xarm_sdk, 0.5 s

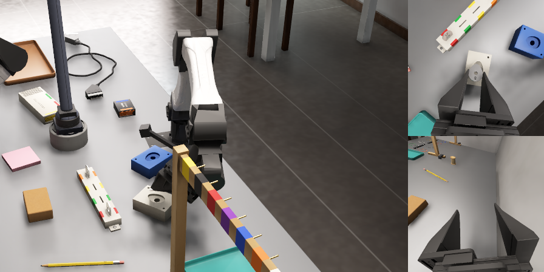R 275 -325 120, 90 21 -38, 35 -87 34, 75. L 351 151 84, -31 -32 -90, -66 75 -3, 29. Camera 1553 -193 1031, -78 29 -55, 32 95 4
right.set_servo_cartesian([274.6, -325.2, 120.3, 138.2, -59.5, 59.4])
right.set_gripper_position(850)
left.set_servo_cartesian([350.7, 150.7, 83.8, -177.9, -26.3, -139.4])
left.set_gripper_position(330)

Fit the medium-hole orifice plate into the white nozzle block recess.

left.set_servo_cartesian([343.1, 152.8, 59.8, -178.9, -26.4, -138.6])
left.set_gripper_position(320)
